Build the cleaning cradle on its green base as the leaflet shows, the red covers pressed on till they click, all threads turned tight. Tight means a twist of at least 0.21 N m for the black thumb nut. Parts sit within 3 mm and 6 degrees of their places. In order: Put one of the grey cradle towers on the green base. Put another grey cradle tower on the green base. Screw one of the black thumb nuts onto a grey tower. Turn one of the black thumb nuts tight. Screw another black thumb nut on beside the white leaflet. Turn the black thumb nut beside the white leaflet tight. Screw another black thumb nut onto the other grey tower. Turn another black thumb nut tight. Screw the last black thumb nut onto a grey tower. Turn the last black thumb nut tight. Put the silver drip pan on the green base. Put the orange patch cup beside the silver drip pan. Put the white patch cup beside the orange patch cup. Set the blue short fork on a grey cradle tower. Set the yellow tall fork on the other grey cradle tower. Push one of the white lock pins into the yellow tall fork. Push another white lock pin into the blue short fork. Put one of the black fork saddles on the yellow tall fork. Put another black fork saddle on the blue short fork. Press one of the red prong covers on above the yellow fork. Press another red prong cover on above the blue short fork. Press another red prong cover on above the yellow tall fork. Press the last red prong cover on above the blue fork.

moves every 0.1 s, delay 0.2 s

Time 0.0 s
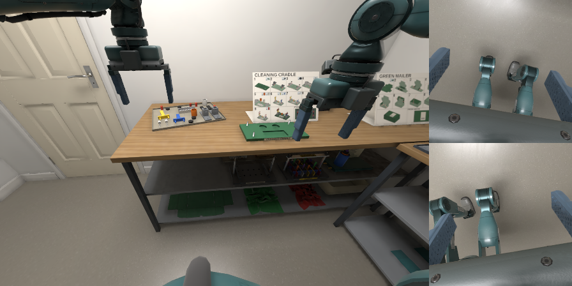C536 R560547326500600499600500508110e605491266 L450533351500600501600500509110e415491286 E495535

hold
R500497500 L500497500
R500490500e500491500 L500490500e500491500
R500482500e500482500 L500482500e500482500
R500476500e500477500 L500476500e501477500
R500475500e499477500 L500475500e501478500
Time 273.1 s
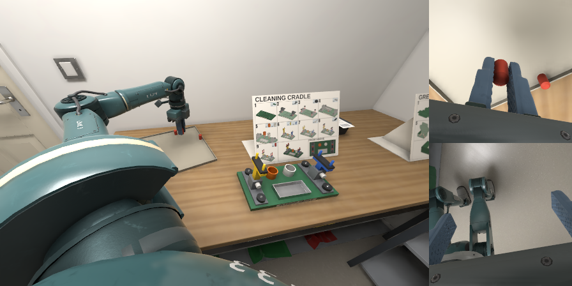C538 R605539219500600500564500423110e583495148 L460592395500600501541499591016e412540337 E549537

L549484456499547500500
L548484455499548500500
L549483455499549500500
Re500500500 L548483456499547500500e530495519
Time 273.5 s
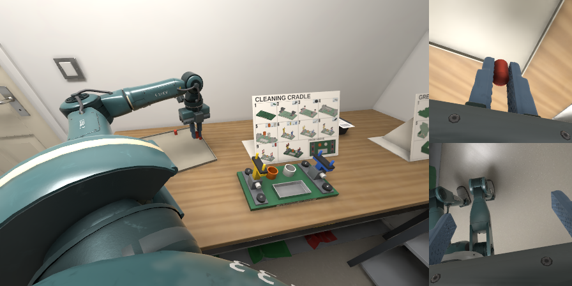C538 R605539219500600500564500423110e583495148 L480585377500600500589500545016e415540340 E549537

L548483456499546500500
L548483457499544500500
L548485456499542500500
L548485456499540500500
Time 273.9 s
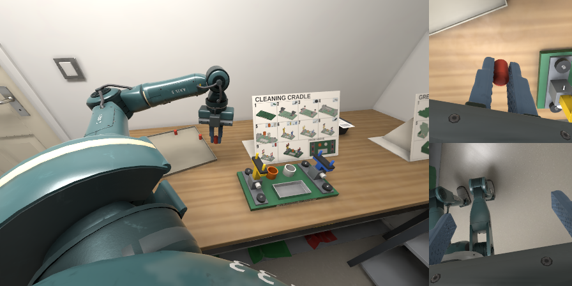C538 R605539219500600500564500423110e583495148 L500578358499600500597501477016e428538347 E549537

L547486457499537499500e554488512
L545489459499533500500
L539494465500527500500
L529501474500519499500
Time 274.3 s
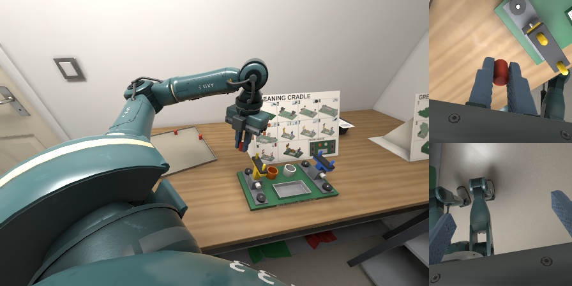C538 R605539219500600500564500423110e583495148 L520571340499600500568501427016e449535354 E549537

L518505484499511499500
L508504493499505499500
hold
hold
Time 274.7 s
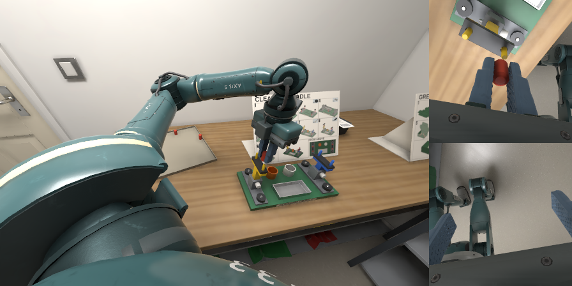C538 R605539219500600500564500423110e583495148 L533571328499600500543501410016e465533355 E549537

hold
hold
L500501500
L500503500
L500505501501500500500
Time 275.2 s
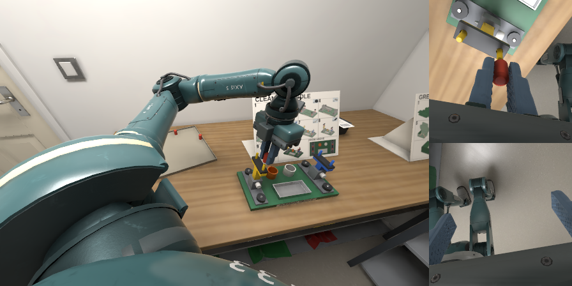C538 R605539219500600500564500423110e583495148 L533571328499600500542500409016e466533355 E549537

L500506501
L500506501
L500506501
L500506500
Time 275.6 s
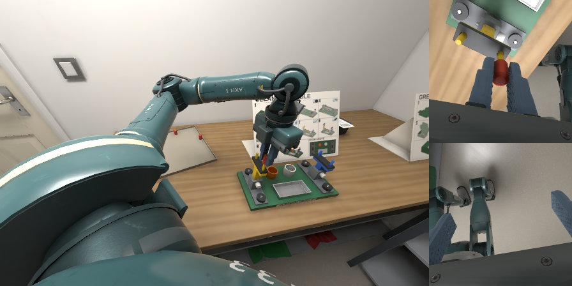C538 R605539219500600500564500423110e583495148 L533573328499600501542501409016e466534355 E549537

L500506500
L500506500
L500506500
L500506500
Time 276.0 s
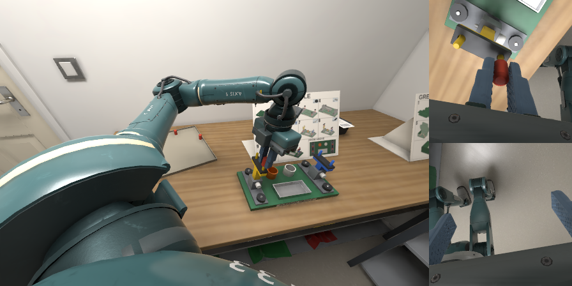C538 R605539219500600500564500423110e583495148 L533576328500600501542501409016e465535355 E549537

L500506500
L500506500
L500506500
L500505500
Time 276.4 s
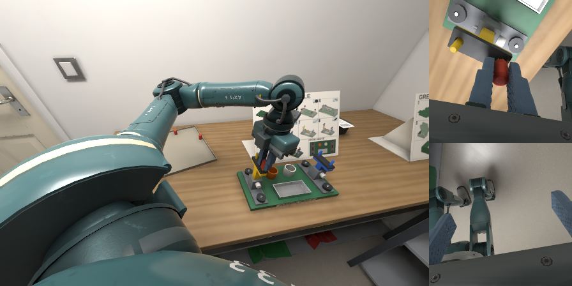C538 R605539219500600500564500423110e583495148 L533578328499600501542501409016e465536355 E549537

L500503500
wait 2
L500504500
L500507500
L499509501
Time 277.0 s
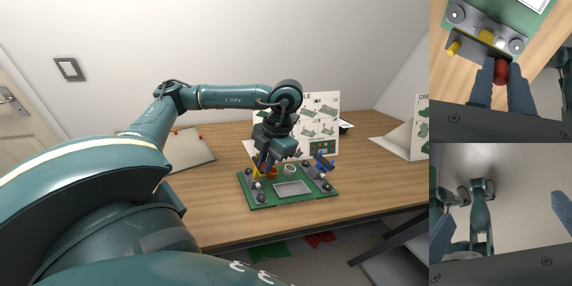C538 R605539219500600500564500423110e583495148 L533580328500600501542501409016e465537356 E549537

L499511502
hold
hold
hold
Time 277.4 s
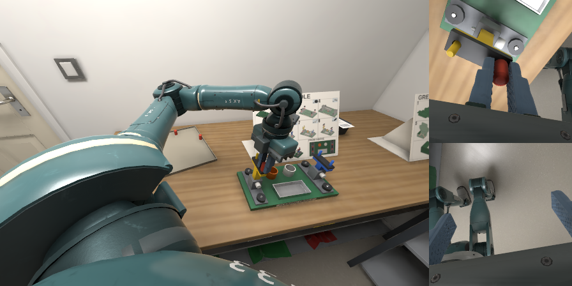C538 R605539219500600500564500423110e583496148 L534580328500600501542501409016e465538356 E549537

L500506501
L500502500500500501512
hold
hold
hold
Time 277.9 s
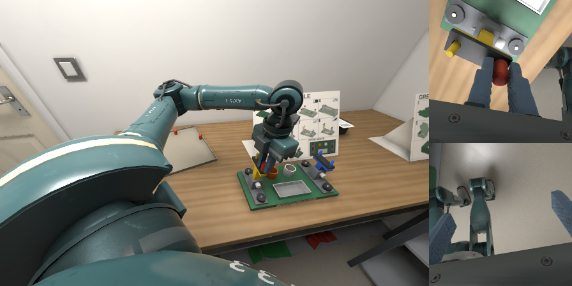C538 R605539219499600500564500423110e583495148 L533580328499600501542501409022e465537355 E549537

L500497500
L500485500
L496473502500498500500
L478475511500493499500
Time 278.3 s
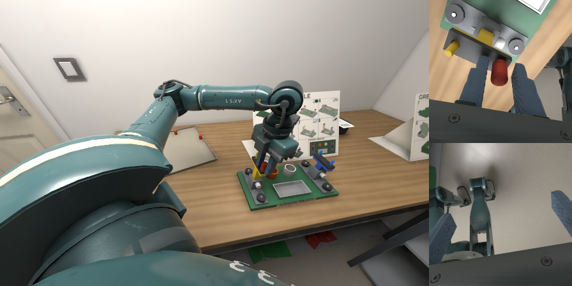C538 R605539219500600500564500423110e583495148 L533580328499600501542501409028e465538355 E549537

L457485523501487498500e447496497
L443497529501482498500e431500491
L440505530501480499500
L441510529502479499500
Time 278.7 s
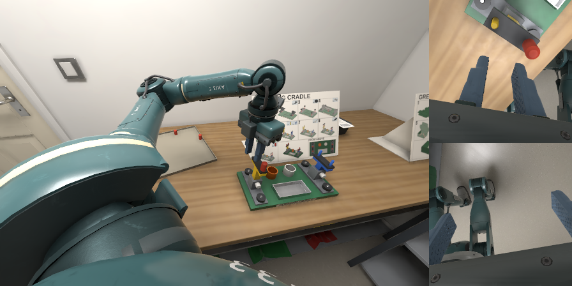C538 R605539219499600500564500423110e583496148 L521571334501600502554501416028e455535355 E549537

L440512530502478499500
L440513530502476498500
L441513530503476499503
L441513531503475499500
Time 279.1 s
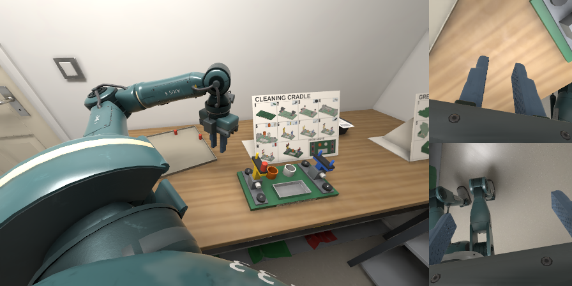C538 R605539219499600500564500423110e583495148 L496575347503600504577500436028e425538346 E549537

L441513531503474499500
Re500500499 L440513531503473499500e465505459
L440512530504474500500e474506463
L440512531504473500500
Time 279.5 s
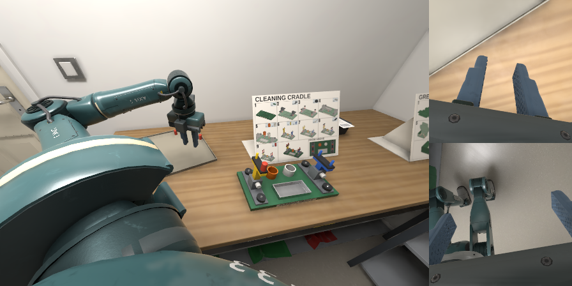C538 R605539219499600500564500423110e583495148 L471581360503600509595500469031e403540328 E549537

L440513530504473500500
L439513530503473501500
L439513530503474501500e493501483
L440512530504475501500e496503490
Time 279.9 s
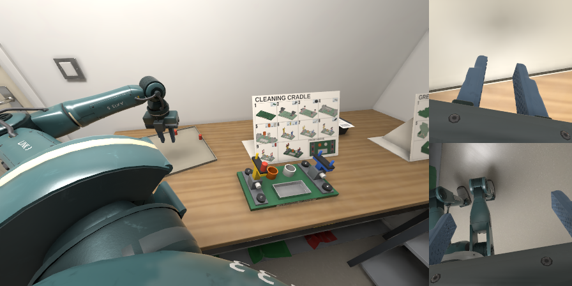C538 R605539219499600500564500423110e583496148 L446587372499599514600500508031e394542314 E549537

L441512530504475502500e498502495
L440512530503475502500e501500502
L440513530503476502500e503501506
L440514531503478502500e505499511
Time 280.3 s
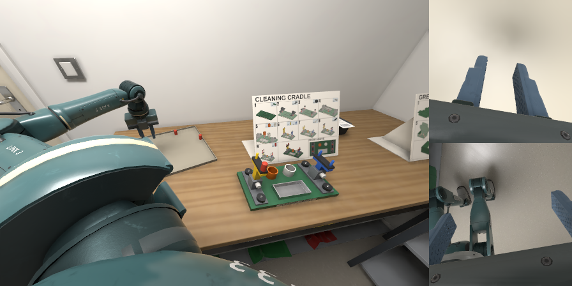C538 R605539219499600500564500423110e583496148 L420592385491598517590500544031e391542309 E549537

L442514530503480502500e508500516
L445516528502481502500e511502520
L451517526502484502500e513501522
L463518520502488502500e513502521
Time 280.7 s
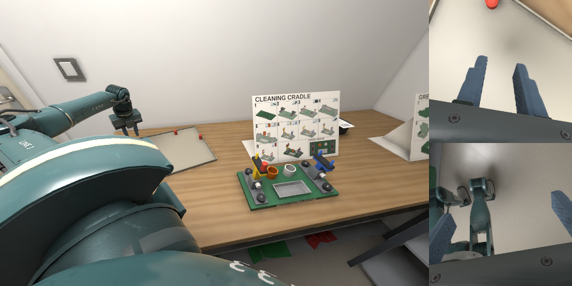C538 R605539219499600500564500423110e583496148 L395598397484597516571500570031e393542313 E549537

L476516514501492501500
L490509508501496501500
hold
hold
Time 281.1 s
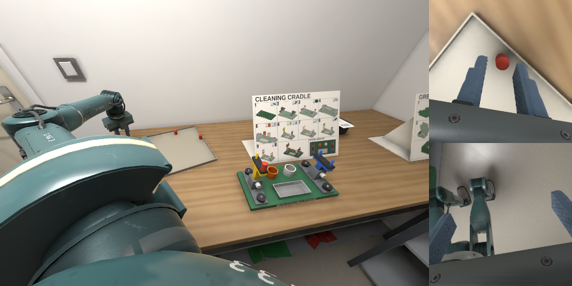C538 R605539219500600500564500423110e583495148 L380605404480597514559500581031e398543322 E549537

hold
hold
hold
L501507501
L501513501
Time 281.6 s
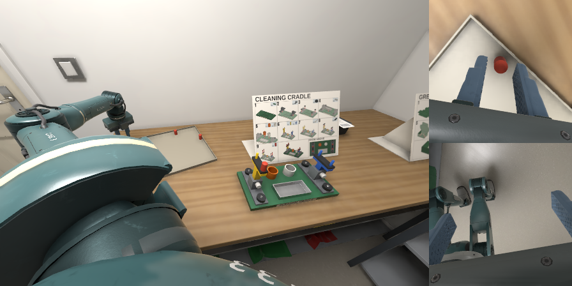C538 R605539219500600500564500423110e583495148 L380605405479597515559500581031e399543322 E549537

L501513501
L501510501501500500500
L501507500
L500504500500500499469
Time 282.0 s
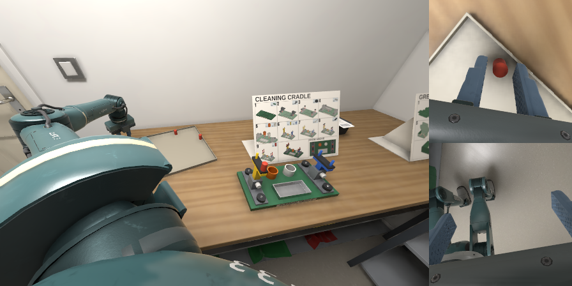C538 R605539219500600500564500423110e583495148 L380610405479597515559500581031e399543323 E549537

L500502500
hold
hold
hold
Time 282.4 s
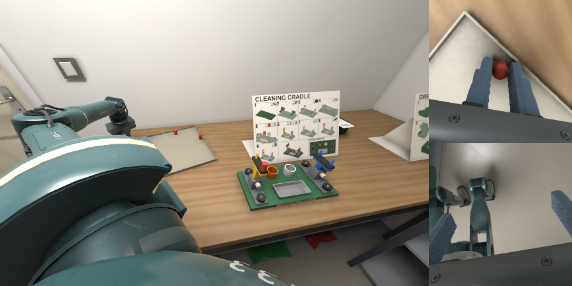C538 R605539219500600500564500423110e583495148 L381611405480597515559500581017e400543323 E549537

hold
L500498500
L502487499500501500500
L508475497500502500500
L526472492500506501500e490497484
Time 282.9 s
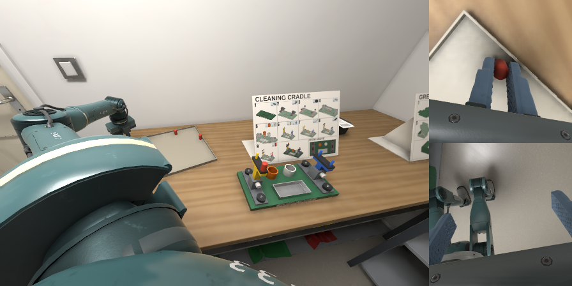C538 R605539219500600500564500423110e583495148 L381610405480597515559500581016e400543323 E549537

L545476487500509501500e489500483
L557482484500511500500
L562486482499512499500
L563489481499513500500
